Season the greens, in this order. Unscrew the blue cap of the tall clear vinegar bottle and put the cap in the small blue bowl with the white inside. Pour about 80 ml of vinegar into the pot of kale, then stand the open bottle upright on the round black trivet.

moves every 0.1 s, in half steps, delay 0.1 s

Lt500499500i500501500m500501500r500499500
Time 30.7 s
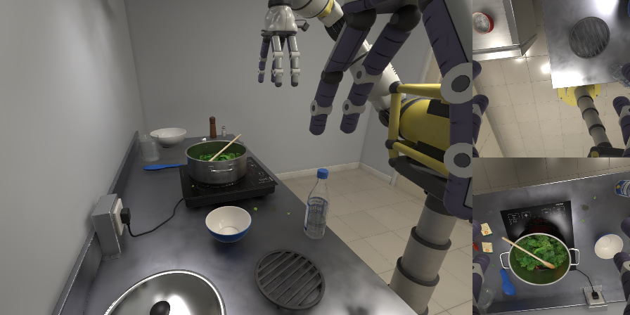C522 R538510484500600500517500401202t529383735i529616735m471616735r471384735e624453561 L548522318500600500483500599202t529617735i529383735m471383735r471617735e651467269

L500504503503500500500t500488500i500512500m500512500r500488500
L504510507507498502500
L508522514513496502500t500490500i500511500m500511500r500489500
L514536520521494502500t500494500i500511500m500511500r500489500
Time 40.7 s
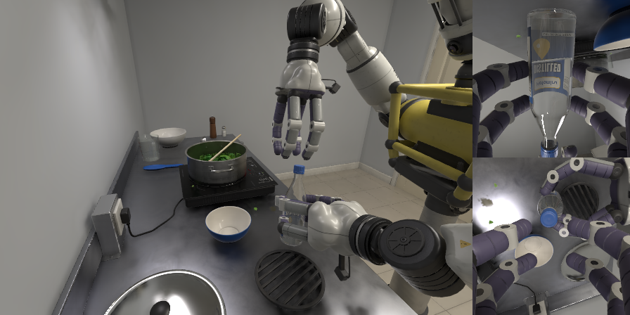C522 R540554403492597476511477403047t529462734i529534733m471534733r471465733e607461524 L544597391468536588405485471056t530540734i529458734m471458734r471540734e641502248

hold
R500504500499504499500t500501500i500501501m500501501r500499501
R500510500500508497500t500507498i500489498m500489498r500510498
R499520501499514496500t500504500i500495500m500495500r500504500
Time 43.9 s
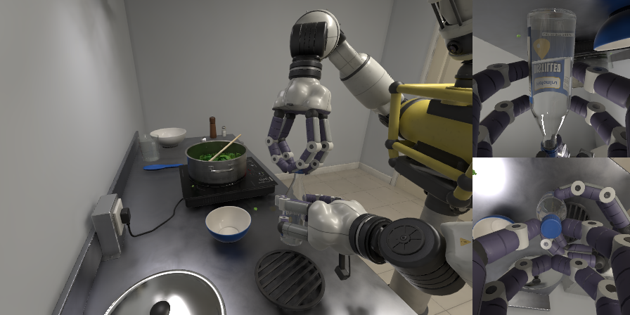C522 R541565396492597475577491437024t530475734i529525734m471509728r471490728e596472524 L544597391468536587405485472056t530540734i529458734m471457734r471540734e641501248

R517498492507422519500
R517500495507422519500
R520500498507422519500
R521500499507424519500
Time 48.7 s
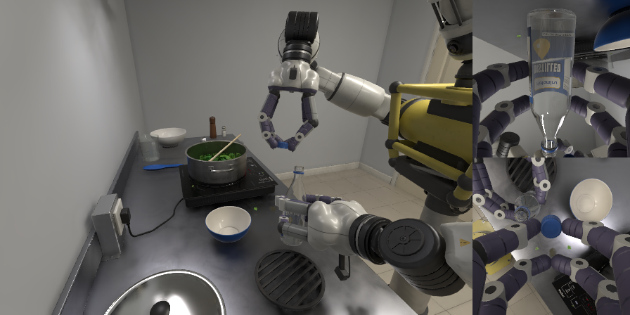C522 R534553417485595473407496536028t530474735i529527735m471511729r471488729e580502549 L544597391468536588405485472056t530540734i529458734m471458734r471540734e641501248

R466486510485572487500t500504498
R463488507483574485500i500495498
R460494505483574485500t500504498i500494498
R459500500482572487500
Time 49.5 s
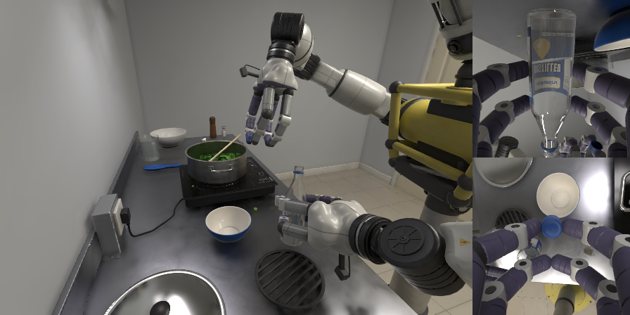C522 R517552417476592470488528595027t530475734i529527734m471511729r471488729e582498549 L544597391468536588405485472056t530540734i529458734m471458734r471540734e641501248

R455530479476572484500t500503499i500493498m500506504r500494504
R458534476476570484500t500506498i500489496m500500501r500500501
R461536473476570487500t500507498m500494498r500506498e498502486
R464540474475570485500i500491497m500495498r500505498e498502486
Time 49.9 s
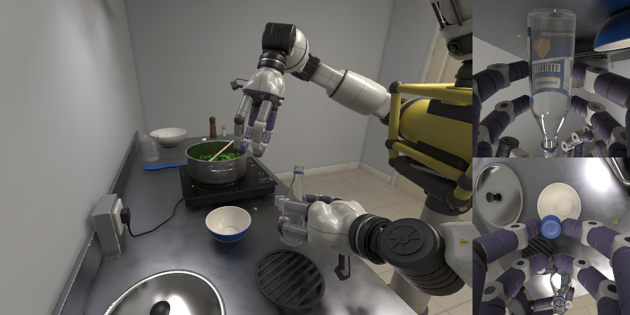C522 R509558413473591469535540585027t530474734i529526734m471515732r471484732e580499546 L544597391468536587405485472056t530540734i529458734m471458734r471540734e641501248

R468542472473568487500t500505498i500493498m500500501r500500501e498502486
R468544472472568485500t500504499i500495499m500503502r500497502
R470546474471568484500t500503499i500496499m500505502r500495502
R470544474471568484500t500502499i500497499m500504501r500496501
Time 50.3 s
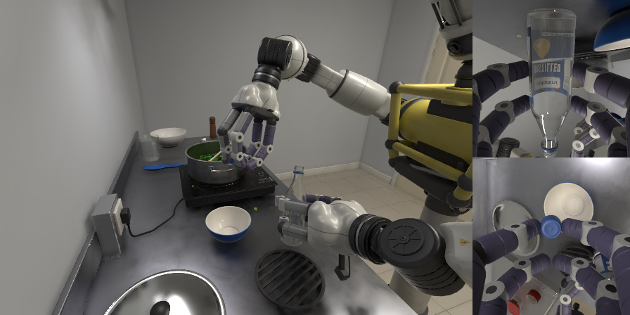C522 R501567407468589467576545547027t530474734i529527734m471514733r471485732e580500542 L544597391468536588405485472056t530540734i529458734m471458734r471540734e641501248

R472546477471568484500i500498499m500504501r500496501
R475548477469568482500t500502500m500503501
R475548480468566481500i500497499m500501500
R475546482468564484500t500504499i500494498m500498499r500502499
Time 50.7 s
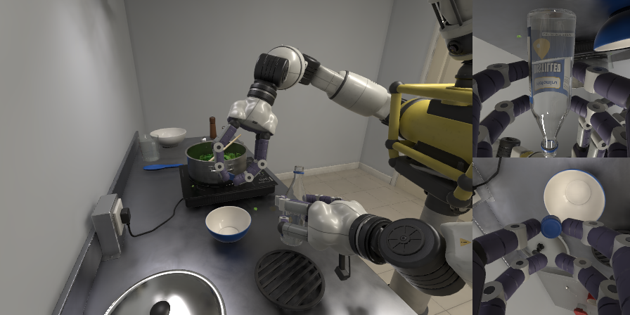C522 R494577402463586466593535489028t530473735i529527734m471519734r471481733e578503537 L544597391468536587405485472056t530540734i529458734m471458734r471540734e641501248

R479548484467566482500t500503499i500495499r500501500e496506490
R483548485467564482500i500496499m500499500e497504491
R485550487467560482500i500497500m500501501r500499501e496508493
R486552488471552484500t500502499m500502501
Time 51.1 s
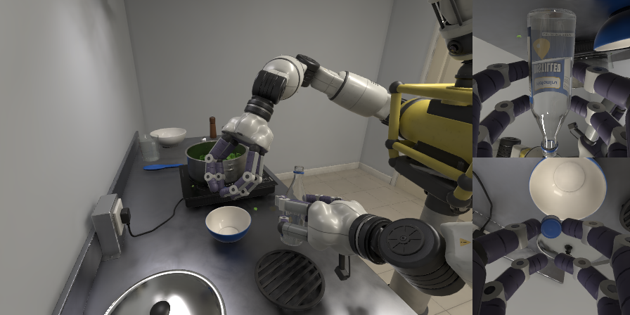C522 R490587399458583464579514441028t530474735i529527735m471517733r471481734e577505534 L544597391468536588405485472056t530540734i529458734m471458734r471540734e641501248

R489554488478540488500r500499501
R493554487485528493500i500497499m500502500r500499500
R496550487490514495500t500501500r500499500
R495542489
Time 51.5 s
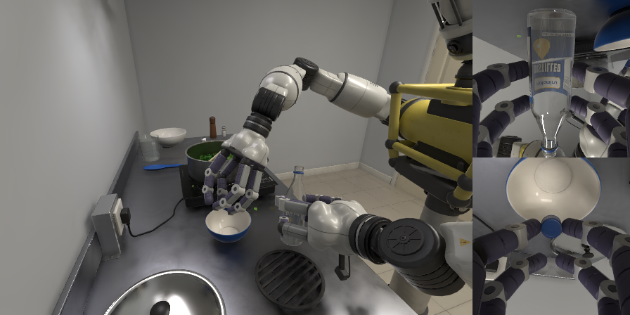C522 R488597397456582464564501424028t530474734i529527735m471519734r471480734e575508532 L544597391468536587405485472056t530540734i529458734m471458734r471540734e641501248

R496530493500500500500i500498499r500499500
R499520496
hold
R501502501
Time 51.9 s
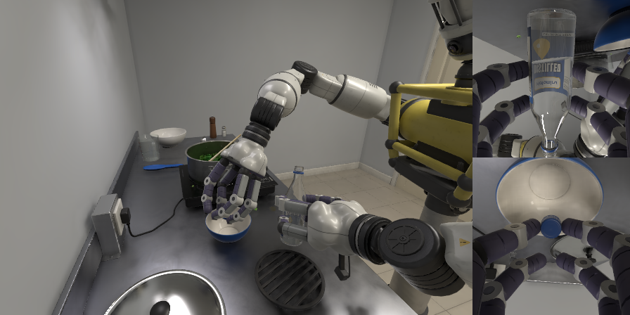C522 R487603395456582463564500423029t530473735i529527735m471520734r471479734e574511530 L544597391468536588405485472056t530540734i529458734m471458734r471540734e641501248

Lt500476492i501540485m501539486r501465488
R500500500
hold
R500502500
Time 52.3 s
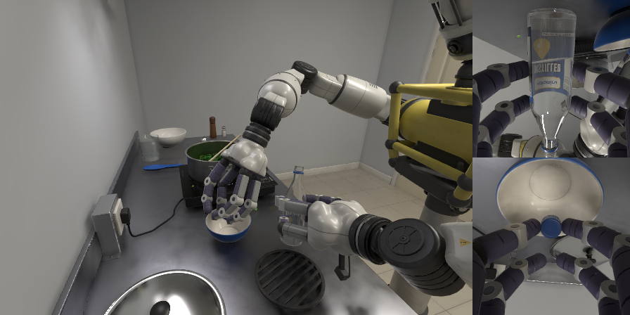C522 R487603395456582463564500423029t530473735i529527735m471520734r471479734e574511531 L544597391468536588405485472056t530540734i529458734m471458734r471540734e641501248

R500508500
R497516500m500501501
R497522500
R497526500
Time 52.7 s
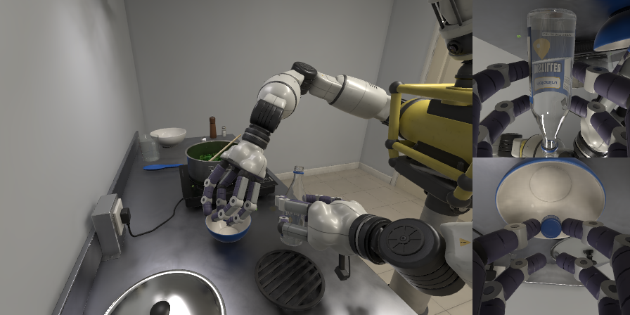C522 R486605395456582464564500423029t530473735i529527735m471520734r471479734e574512530 L544597391468536588405485472056t530540734i529458734m471458734r471540734e641501248

R497528497
R497526497
R497522497
R499512499
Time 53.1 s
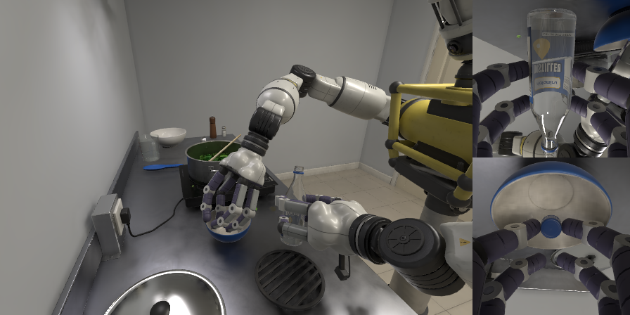C522 R486611395456582463564500423029t530473735i529527735m471521735r471479734e573515529 L544597391468536587405485472056t530540734i529458734m471458734r471540734e641501248

R499508499t500501500i500499500
hold
Rt500499500i500501500m500501500r500499500
Rt500497500i500503500m500504500r500496500
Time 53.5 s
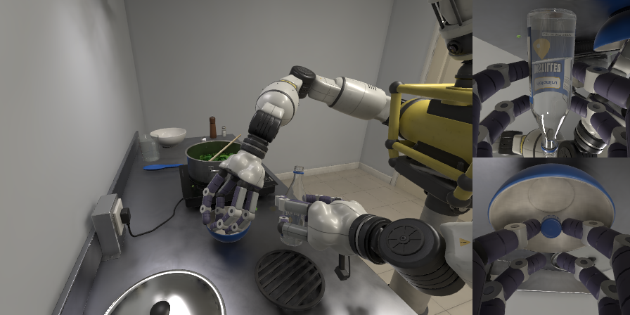C522 R485612395456582463564500423029t530473735i529528735m471521735r471479734e572517529 L544597391468536588405485472056t530540734i529458734m471458734r471540734e641501248

Rt500494500i500505500m500506500r500494500
Rt500494500i500506500m500510500r500490500
Rt500498499i500502499
hold
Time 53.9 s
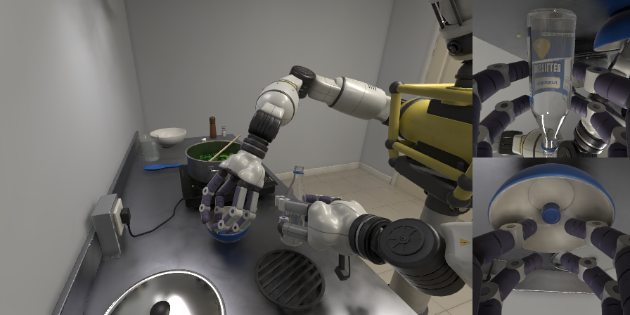C522 R485612395456582463564500423041t530467735i529533735m471529735r471471734e572516529 L544597391468536588405485472056t530540734i529458734m471458734r471540734e641501248

Rt500501500
Rm500501500
hold
Li501539486m501538487r501465489
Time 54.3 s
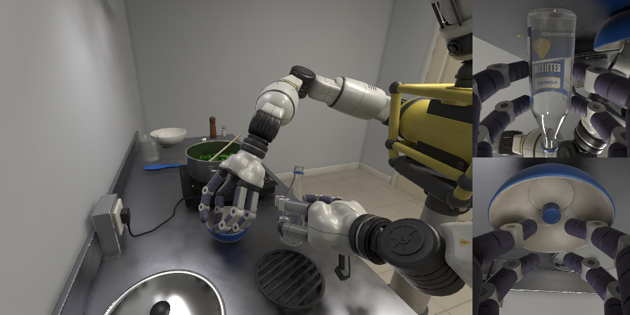C522 R485612395456582463564500423039t530468735i529532734m471532735r471468734e572517529 L544597391468536588405485472056t530540734i529458734m471458734r471540734e641501248

hold
hold
R503494500 L503492494501498501500
R504484502 L506486489503496500500i501539485m501538486r501464488
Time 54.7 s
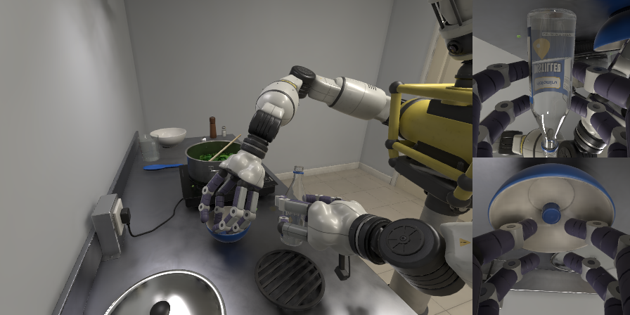C522 R485612395456582463564500423039t530468735i529532734m471532735r471468734e572516529 L544597391468536587405485471056t530540734i529458734m471458734r471540734e642502248

R506470503 L510476479504492499500
R507456504e510472507 L514468471507490499500
R508442509 L515458461510486499500
R511428509 L520454454511486497500
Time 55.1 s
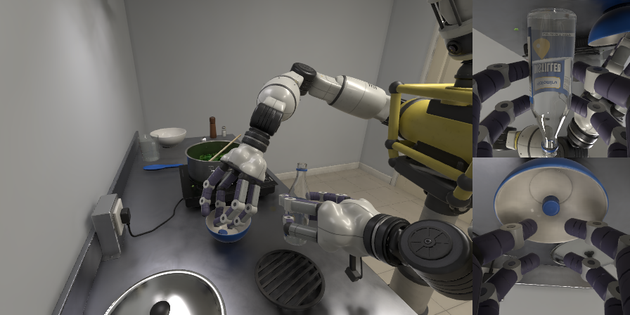C522 R486605396456582463564500423039t530468735i529532734m471532735r471468734e573513530 L546592386463533587407487465056t530540734i529458733m471458733r471540734e649503244

R515416513 L520450454513484499500
R515406516 L518450455513484499500
R515408516501502499500 L518454458510486499500i501539486m501538487r501464489
R514416520 L515458461510488499500i501539486m501538487r501464489
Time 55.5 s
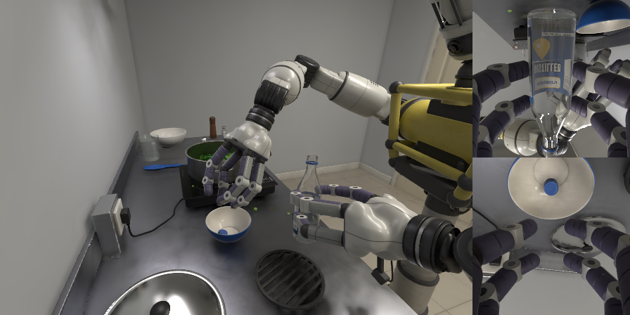C522 R490587398455581463564500423039t530468735i529532734m471532735r471468734e577505535 L550582376452527584412491453056t530541734i529458733m471458733r471540734e667509235

R511420523500502500500e521458519 L514462465510490499500i501539486m501538487r501464488
R509422527500504500500e522458520 L514464468510490499500
R509424527e521462519 L514464468510490499500e558512489
R510426531501504499500 L509464469508488500500e555510492
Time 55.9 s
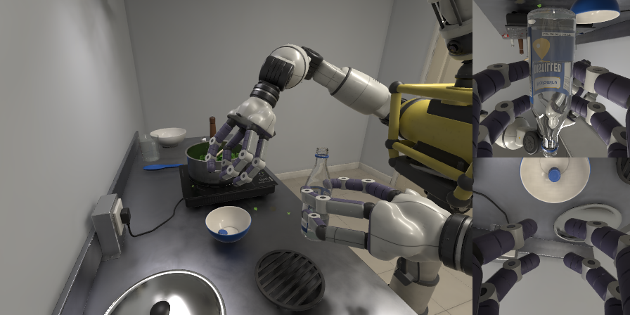C522 R492569404454581464562500422039t530468735i529532734m471532735r471468734e582494540 L553573368445521581417496445056t530541734i529459733m471458733r471541734e684514230

R509416538500506500500 L505464470508486500500e553516492
R511418547500506500500 L499466479508484500500e541544486
R511426561500506500500 L486474488507480502500i501539486m501538487r501464488e529594472
R508450567501506499500 L477484499504480502500i501539486m501538487r501464488
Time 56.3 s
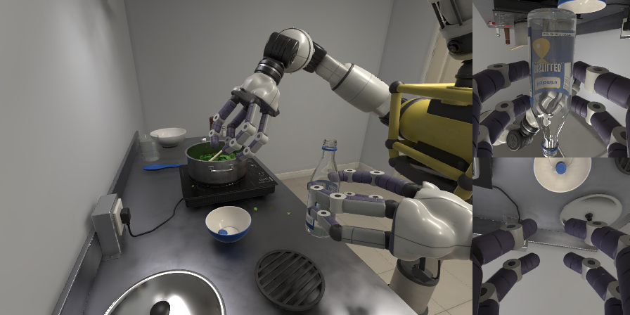C522 R494554412452581465559500420039t530468735i529532734m471532735r471468734e586488546 L553567363437517576423499437056t530541734i529459733m471458733r471541734e692518228

R504472571501506499500 L473492506503482500500i501539486m501538487r501464488
R504484568501506499500 L474492511501484501500i501539486m501538487r501464488
R505492572 L473494515501484501500i501539486m501538487r501464488
R505494581500504500500 L466490519501484501500i501539486m501538487r501464488
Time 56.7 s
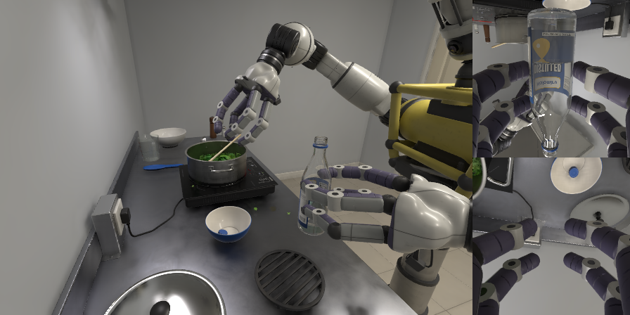C522 R496548428450580467556501417039t530468735i529532734m471532735r471468734e592485560 L547566364427517566433500426056t530541734i529459733m471458733r471541734e689554223

R506496588500506500500 L463490519499484501500i501539486m501538487r501464488
R506494594500506500500 L458492523496486504500i501539486m501538487r501464488e414642532
R507494595501506499500e532502572 L454494530490488507500i501539486m501538487r501464488
R504496598501506499500e535502572 L447498537486492508500i501539486m501538487r501464488
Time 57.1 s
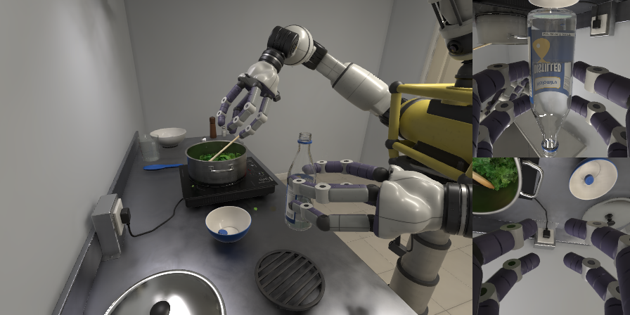C522 R497547444448580468553501415039t530468735i529532734m471532735r471468734e596485572 L540565367422518559439497421056t530541734i529459733m471458733r471541734e678576226

R504498598501506499500e535506572 L442500544481498509500i501539486m501538487r501464488
R506494599500506500500e536512573 L441500548477500511500i501539486m501538487r501464488
R508492605500506500500e542514576 L438500553471502511500i501539486m501538487r501464488
R508496611500506500500e545516576 L435500556469504510500i501539486m501538487r501464488
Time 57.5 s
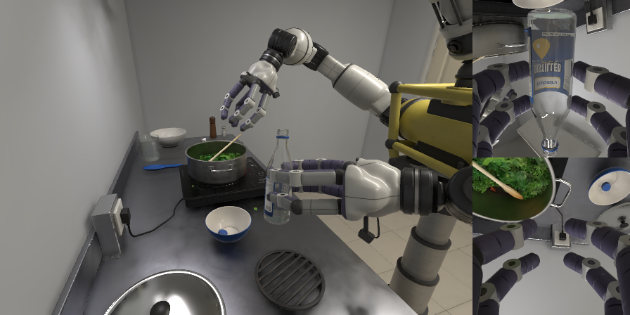C522 R498545468446579471549501413039t530468735i529532734m471532735r471468734e606488592 L526566378420523555441478423056t530541734i529459733m471458733r471541734e648595239

R508496611499506499500e545520573 L435498559470504509500i501539486m501538487r501464488
R508494608499506499500e546522572 L436498558471504511500i501539486m501538487r501464488
R508492611500506500500e549524569 L435498562470506512500i501539486m501538487r501464488
R507496612500506500500e549526566 L433496560469506510500i501539486m501538487r501464488
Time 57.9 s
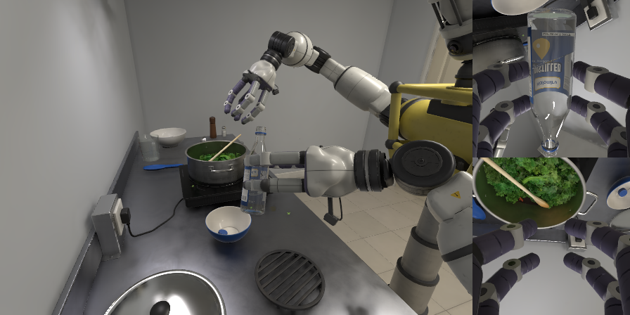C522 R499544488445579472546500411039t530468735i529532734m471532735r471468734e614491604 L514566388420529553440460431056t530541734i529459733m471458733r471541734e631596249

R507496612500508500500 L435496562470506509500i501539486m501538487r502464488
R507494612500508500500 L433494563470508509500i501539486m501538487r502464488
R510492612501506501500 L433496563470508509500i501539486m502538487r502464488
R508494611501506501500e555528555 L432494565470508509500i502539486m502538487r502464488
